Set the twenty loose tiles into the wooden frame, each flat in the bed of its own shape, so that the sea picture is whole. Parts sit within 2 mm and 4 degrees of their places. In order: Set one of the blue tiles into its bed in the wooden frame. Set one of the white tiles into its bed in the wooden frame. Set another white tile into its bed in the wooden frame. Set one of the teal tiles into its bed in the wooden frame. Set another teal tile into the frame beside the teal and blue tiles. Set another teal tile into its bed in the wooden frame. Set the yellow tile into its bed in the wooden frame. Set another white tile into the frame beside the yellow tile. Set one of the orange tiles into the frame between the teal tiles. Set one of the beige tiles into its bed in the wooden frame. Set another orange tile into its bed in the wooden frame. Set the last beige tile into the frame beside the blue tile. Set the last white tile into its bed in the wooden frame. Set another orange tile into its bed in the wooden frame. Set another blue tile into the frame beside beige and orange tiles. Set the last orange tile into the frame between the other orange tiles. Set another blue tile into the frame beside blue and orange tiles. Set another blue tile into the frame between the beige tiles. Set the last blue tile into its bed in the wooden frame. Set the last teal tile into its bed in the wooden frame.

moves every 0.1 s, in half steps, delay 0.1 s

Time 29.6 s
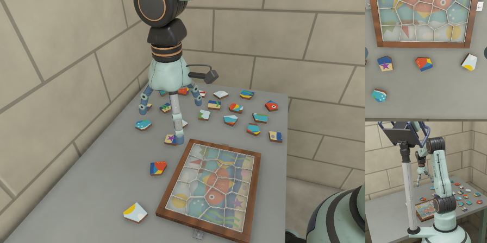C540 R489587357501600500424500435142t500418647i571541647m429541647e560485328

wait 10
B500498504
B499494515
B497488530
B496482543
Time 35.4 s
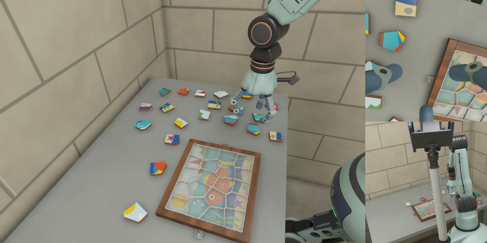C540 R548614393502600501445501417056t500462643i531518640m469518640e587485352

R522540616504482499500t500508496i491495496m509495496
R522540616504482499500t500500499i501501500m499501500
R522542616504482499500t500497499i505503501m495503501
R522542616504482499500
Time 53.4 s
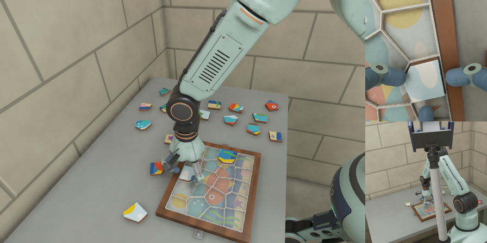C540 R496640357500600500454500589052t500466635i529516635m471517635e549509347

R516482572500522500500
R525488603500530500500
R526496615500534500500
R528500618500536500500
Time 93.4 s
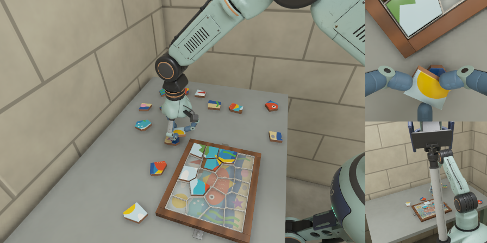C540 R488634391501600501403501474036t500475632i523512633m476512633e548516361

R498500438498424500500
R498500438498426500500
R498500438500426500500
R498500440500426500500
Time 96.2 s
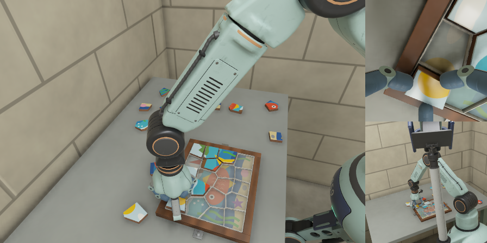C540 R486641332501600500593499463036t500475632i523512633m476513633e543513334

Rt500501500i498499499m502499499
Rt500499500i501500500m499501500
Rt500497500i503502500m497502500
hold
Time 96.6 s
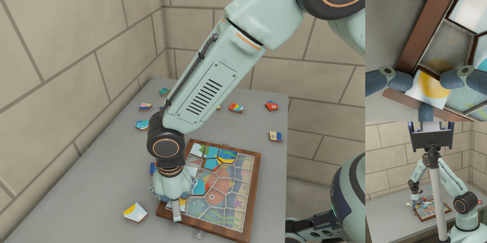C540 R486642332501600500593500463037t500475632i523512633m476513633e543513334

Rm499501500
Rt500498501
Ri500501500
Ri499500499
Ri499500499
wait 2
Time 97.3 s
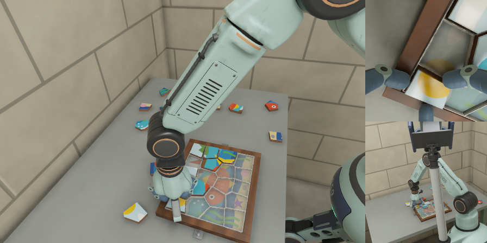C540 R486642332501600500593500463042t500471633i525514633m475515633e543513334

R500494500
R498486500t500496501i504503502m496502502
R488480497500504500500t500495501
R472478495500508500500t500496501
R445484491500516502500
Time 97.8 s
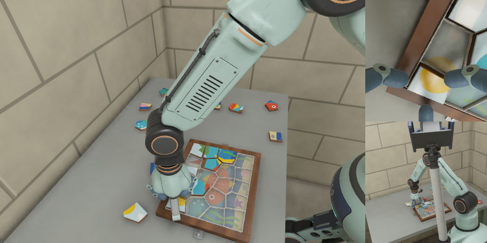C540 R485638332500600500592500461049t500467634i528516634m472516634e544513334

R421492487501524502500
R411504485501528502500
R415510486501526502500
R434512491500520502500
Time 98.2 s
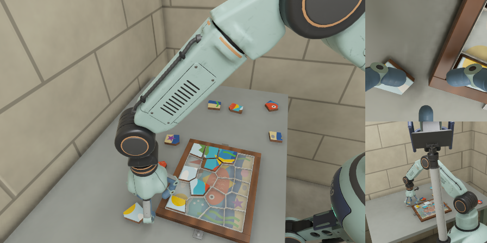C540 R470637329500600501585501447051t500467634i529517634m471517635e538520332

R460510495500512502500
R482506498500506502500
hold
hold
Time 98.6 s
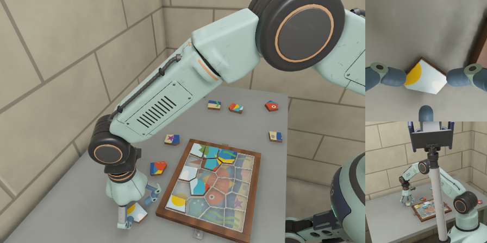C540 R460639328499600501579501439051t500467634i529517634m471517635e533529331

hold
R500510500500498500500
R500518498500494500500
R500522498502494500500
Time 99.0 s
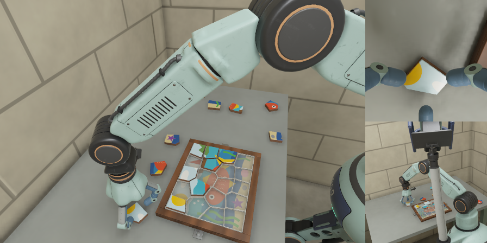C540 R460641328499600501580501440051t500467634i529517634m471517635e533530331

R500520500502496500500
R500516500500498500500
R500510500
R500504500
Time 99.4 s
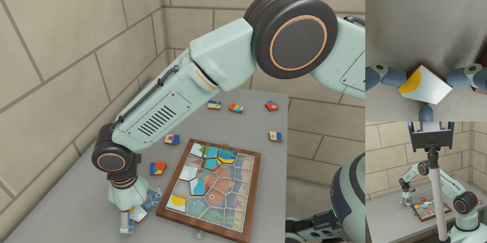C540 R460644328499600501581502442051t500467634i529517634m471517635e532532331

hold
R500500500t500506499i496497498m504498498
hold
Rm504498498
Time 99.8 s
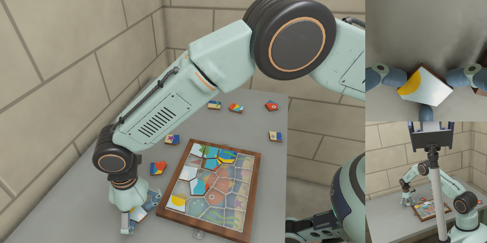C540 R460645328499600501581502442047t500469634i528516634m472516634e532532331

Rt500501499i495497499m504498499
Ri495498500m505497500
Rt500501500i496498500
Rt500506500i500501500m500500499
Rt500502500i498499499m502499499
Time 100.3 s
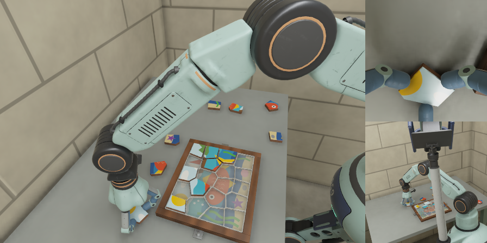C540 R460644328499600501581502442040t500472633i524513633m476514634e532532331

Rt500503498i495497497m505497497
Rt500504497i491495495m509495496
hold
hold
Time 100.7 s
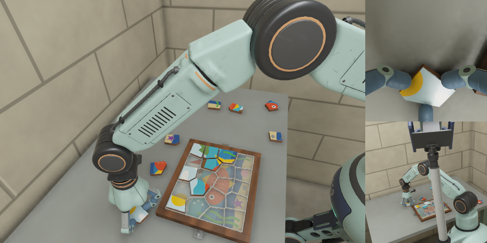C540 R460645328499600501581502442039t500473633i524513633m475514633e532532331

R500488500
R500472500500502500500
R502462500500510500500
R507460504500524500500
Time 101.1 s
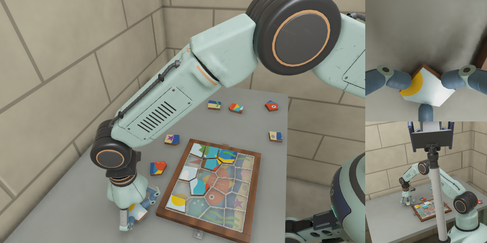C540 R460640328499600501579502439039t500473633i524513633m476514633e533529331

R511466507500546500500
R517476508498566500500
R519490509498576500500
R519496509500578500500
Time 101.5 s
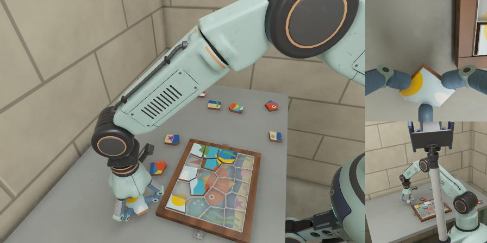C540 R464634329499600501545502411039t500473633i524513633m476514633e536523332

R519500509500576500500
R519500509498576500500
R518500510498576500500
R518500510500578500500
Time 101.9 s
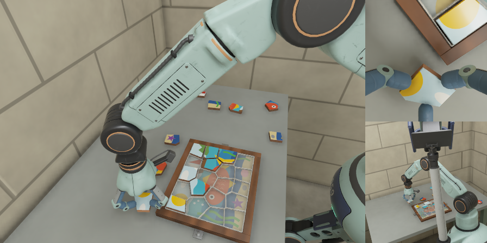C540 R468634331500600501488501401039t500473633i524513633m476514633e538521333

R519500509500578500500t500505497i490497496m509497496
R519500507498576500500
R519498509498576500500
R518500510500576500500
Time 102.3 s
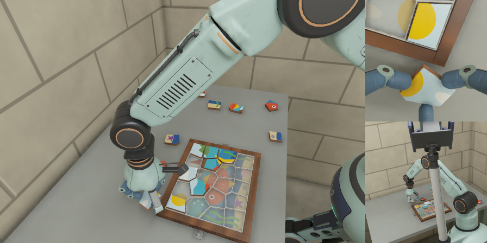C540 R471634333500600501441501419039t500473632i524513633m476514633e539519334

R519500509500578500500
R519500509500578500500
R520498509498578500500
R518500510498578500500
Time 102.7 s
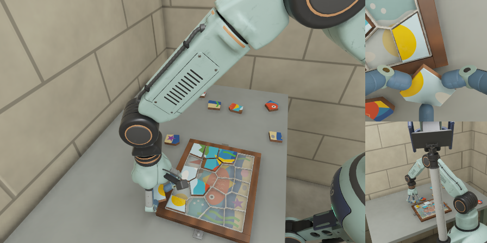C540 R476634335501600500404501473039t500474632i525514633m476514633e542515335

R519500509500578500500
R519500509500576500500
R519500509500578500500
R519500509500578500500
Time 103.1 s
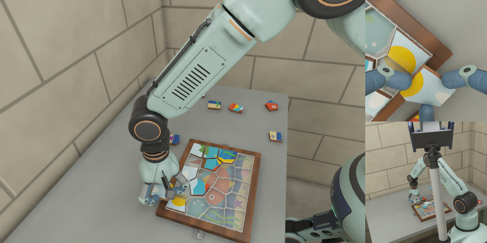C540 R480634337501600500405501531039t500474632i525514633m476514633e544513337

R519500509500576500500
R520498511500578500500
R518500510500578500500i489498495
R519502509500576500500
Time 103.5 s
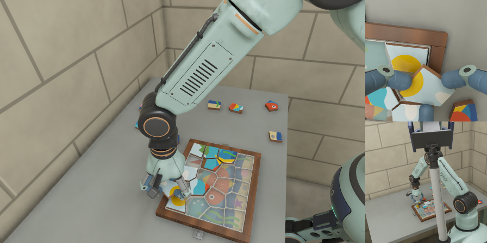C540 R484634339501600500438501578039t500474632i524514633m476514633e546511338

R519502509500576500500
R519504509500578500500
R519504509500576500500
R519506509500574500500
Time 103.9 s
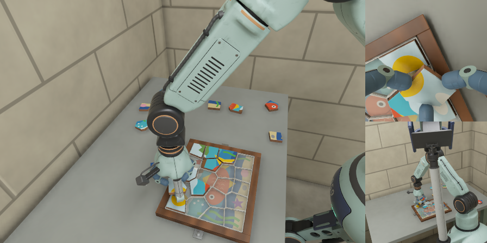C540 R488635341501600500492500600039t500474632i524514633m475514633e547509339

R513504507500554500500
R509504504500534500500
R504502501500516500500
hold
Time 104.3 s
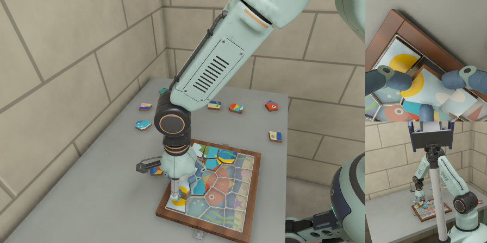C540 R490636342501600500521500598039t500474632i524514633m475514633e548509339

hold
R500506500t500503499m510497496
R500512500500500500500
R498514500
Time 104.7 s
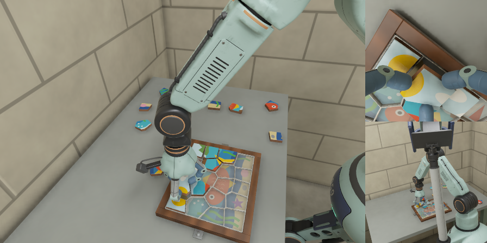C540 R490637342501600500521500598039t500474632i524514633m475515634e547509339

R498514500
R500512498
R500510500
R500508500
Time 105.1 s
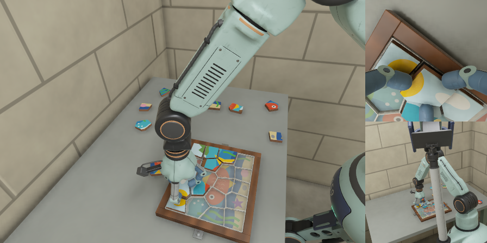C540 R490640342501600500521500598039t500474632i524514633m475515634e546511339

R500506500t500502499i492498496m508498497
Rt500501500i497499499m503499499
Rt500499500i501501500m499501500
Rt500497500i503502500m497502500
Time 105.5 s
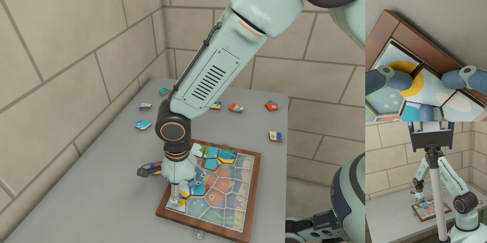C540 R490641342501600500521500598039t500474633i524514633m475515633e545511340

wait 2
Rt500499500
Rm497501501
hold
Rm497501502
hold
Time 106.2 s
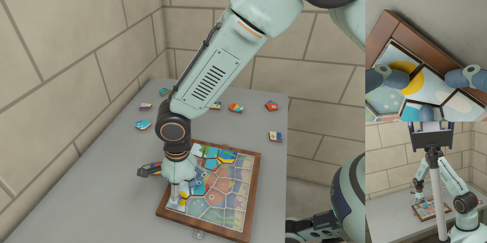C540 R490641342501600500521500598045t500471632i527516633m474516633e545511340

Rm497502502
hold
Rm496502502
R500494500
R501486502500502500500t500497502i503502502m492504505
R509480514500510500500t500496501i503501502m496502503
R519478533500520500500m500500501
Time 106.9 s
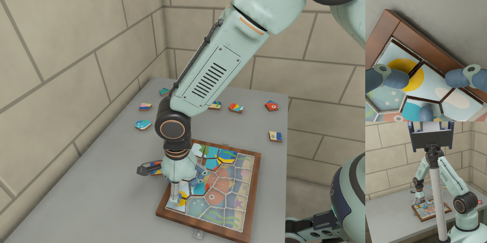C540 R491638343501600500524500597053t500469634i529517635m468519637e547510340

R534482564500536502500t500498500i501500500m503499498
R551488590500552500500t500499501
R560494603500560500500m502499499
R558498602500558500500t500499501
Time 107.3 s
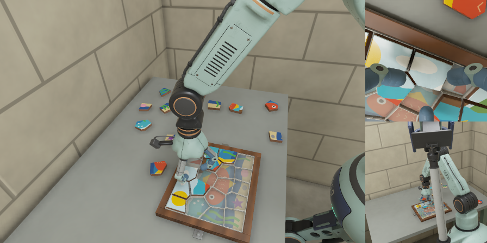C540 R499635358500600499551501586052t500467634i530517635m470518635e552506346

R558500602500560498500
R558500602502560499500
R558500604502560500500
R559500605500560500500
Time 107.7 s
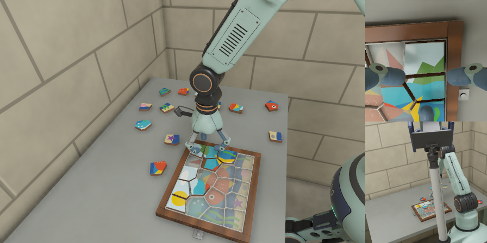C540 R513635383499600499587501550053t500466635i530517635m471517635e559503359

R560500603500560500500
R558502600502558499500
R558502602502560499500
R558502602500560500500
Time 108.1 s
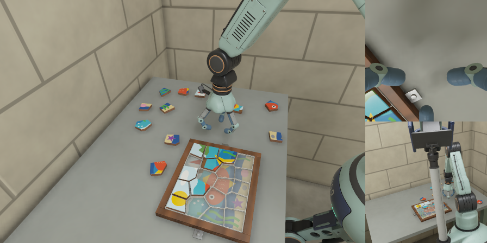C540 R526636405499600499600501506053t500466635i530517635m471517635e565504370

R558506602500558500500
R558512602502558499500
R558514602502560499500
R555514597502556500500
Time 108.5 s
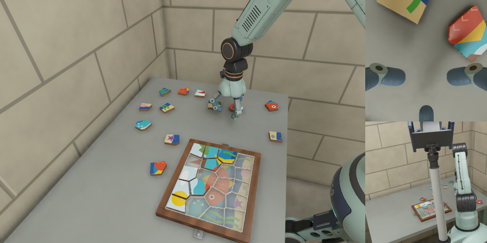C540 R537637425499600500594501467053t500466635i530517635m471517635e569506379

R540512573502542500500
R525508543500526500500
R512504519500512498500
hold
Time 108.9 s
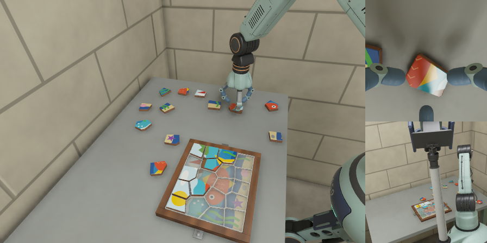C540 R545639439499600500581500441053t500466635i530517635m471517635e573512389

hold
hold
R498508500502496500500
R498516500
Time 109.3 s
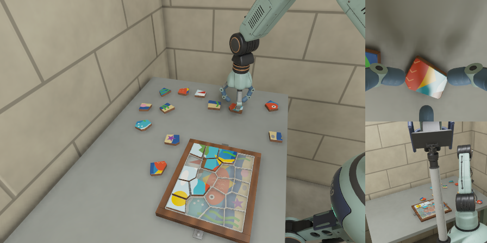C540 R545640439499600500581501442053t500466635i530517635m471517635e573512388

R499520498500496500500
R498520500
R498516500500498500500
R500510500
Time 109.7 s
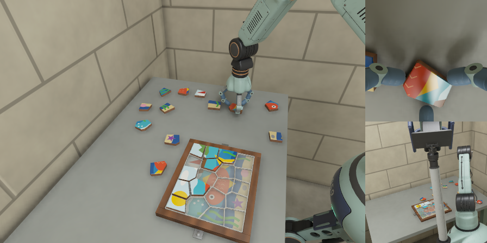C540 R545644439499600501583501444053t500466635i530517635m471517635e571514390

hold
hold
Rt500505498i495497498m504497498
hold
hold
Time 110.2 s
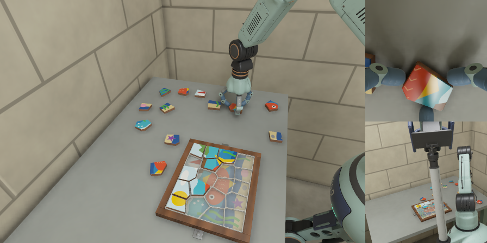C540 R545645439499600501583501444048t500468634i528516634m472516634e571515390

Rt500502499m502499499
Rt500499500
Rt500499501i496498498m504498498
Rt500500501i494497497m506497497
Rt500501500
Rt500503499i492497497m508496497
